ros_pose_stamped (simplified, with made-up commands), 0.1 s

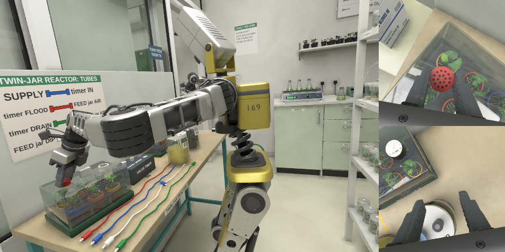R 304 -447 242, 38 -19 -91, -46 -89 -1, 49. L 538 323 148, 48 4 -88, 8 -100 0, 32. Base. Camera -1 820 408, 22 -95 -21, -97 -20 -10
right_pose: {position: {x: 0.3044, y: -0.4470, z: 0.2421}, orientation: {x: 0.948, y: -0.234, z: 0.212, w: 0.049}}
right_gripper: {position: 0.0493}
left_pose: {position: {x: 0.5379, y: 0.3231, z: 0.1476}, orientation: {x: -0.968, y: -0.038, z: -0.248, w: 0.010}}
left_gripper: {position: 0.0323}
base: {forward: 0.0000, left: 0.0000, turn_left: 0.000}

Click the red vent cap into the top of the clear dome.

right_pose: {position: {x: 0.3073, y: -0.4459, z: 0.2423}, orientation: {x: 0.948, y: -0.233, z: 0.211, w: 0.050}}
left_pose: {position: {x: 0.5375, y: 0.3237, z: 0.1348}, orientation: {x: -0.973, y: -0.038, z: -0.227, w: 0.010}}
left_gripper: {position: 0.0225}
base: {forward: 0.0001, left: 0.0000, turn_left: 0.000}
